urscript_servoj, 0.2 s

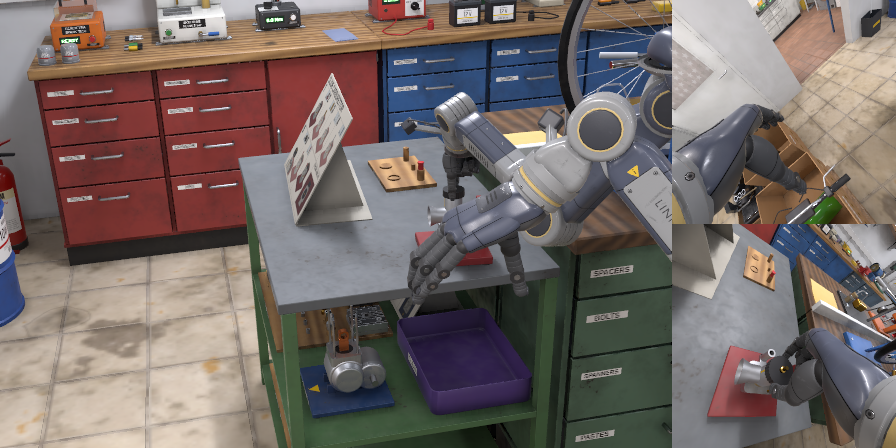R joints 33 41 31 78 -48 -87 43, 315 -659 156, 1 1 -100, -40 -92 -1, 26, tips 15 18 124, 15 74 125, 6 44 63, -10 42 56, -22 41 51. L joints 39 77 -43 93 58 -98 24, 556 200 410, 5 -8 -100, -98 19 -7, 96, tips 15 12 123, 21 -106 124, 4 -106 125, -13 -107 122, -28 -104 102. Torso joints 647. Base. Camera 831 1042 900, -13 -90 -42, -99 17 -4
servoj([0.5714, 0.7201, 0.5476, 1.3558, -0.8316, -1.5128, 0.7502]) # right
rq_move(185) # right
set_thumb([0.015, 0.018, 0.124]) # right
set_index([0.015, 0.074, 0.125]) # right
set_middle([0.006, 0.044, 0.063]) # right
set_ring([-0.010, 0.042, 0.056]) # right
set_little([-0.022, 0.041, 0.051]) # right
servoj([0.6841, 1.3494, -0.7518, 1.6275, 1.0123, -1.7101, 0.4181]) # left
rq_move(0) # left
set_thumb([0.015, 0.012, 0.123]) # left
set_index([0.021, -0.106, 0.124]) # left
set_middle([0.004, -0.106, 0.125]) # left
set_ring([-0.013, -0.107, 0.122]) # left
set_little([-0.028, -0.104, 0.102]) # left
set_torso([0.647])
set_base([0.000, 0.000, 0.0000])

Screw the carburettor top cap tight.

servoj([0.5778, 0.8743, 0.5615, 1.0999, -1.0654, -1.6745, 1.2145]) # right
rq_move(226) # right
set_thumb([0.019, 0.041, 0.119]) # right
set_index([0.018, 0.054, 0.120]) # right
set_ring([-0.011, 0.042, 0.056]) # right
set_little([-0.021, 0.041, 0.051]) # right
set_base([0.000, 0.000, 0.0001])
